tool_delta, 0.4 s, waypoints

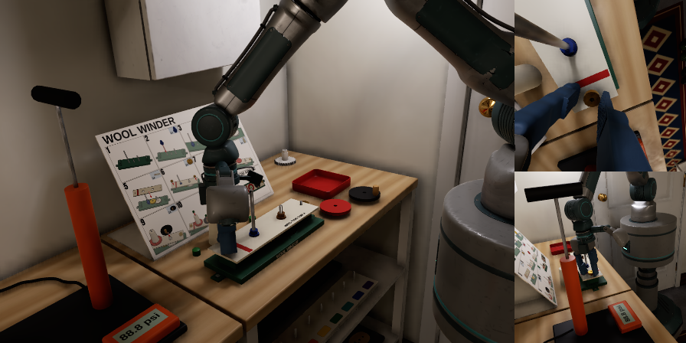R -83 453 738, 2 99 -11, 18 -11 -98, 34. Base. Camera 517, -2 37 93, 100 6 0

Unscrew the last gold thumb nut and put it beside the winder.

R488494500499486611500 B500500500
